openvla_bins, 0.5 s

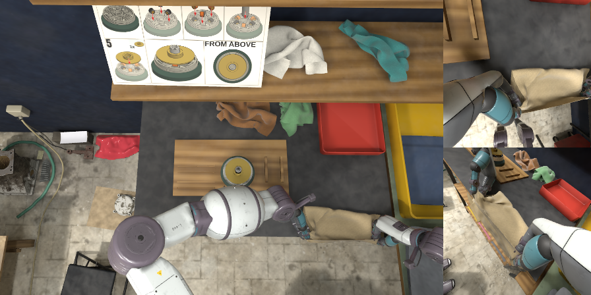R 557 330 1133, -1 57 82, -43 -74 52, 0, tips 16 50 154, 28 62 155, 6 63 155. L 302 310 1128, 51 83 24, 1 28 -96, 0, tips 21 -54 150, 30 -68 154, 7 -66 153. Base. Camera 1209, 0 -26 -97

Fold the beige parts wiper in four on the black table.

128 128 126 128 128 128 0 128 128 128 128 128 128 128 128 128 128 128 127 128 128 128 0 128 128 128 128 128 128 128 128 128 128 128 128
